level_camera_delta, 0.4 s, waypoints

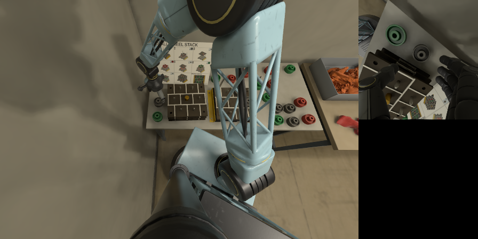R -144 724 434, 0 100 -1, -54 1 84, 100, tips 0 -62 176, 30 61 178, 0 61 178, -30 61 178. Base. Camera 868, 0 94 33, 100 0 0

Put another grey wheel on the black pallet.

R492565500501514501501t500500500i500500499m500500500r500500500 B500500500
